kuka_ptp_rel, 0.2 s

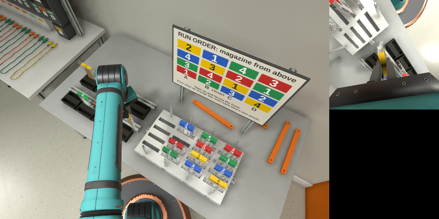R joints -41 -21 112 1 89 -29, 348 250 197, -1 0 -100, -94 34 1, 13. Base. Camera 154 -116 905, 37 31 -88, 59 -81 -3

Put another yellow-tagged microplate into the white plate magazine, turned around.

PTP_REL {A1 3.69, A2 -0.85, A3 0.69, A4 -0.18, A5 -0.02, A6 13.31}
GRIP(0.3)
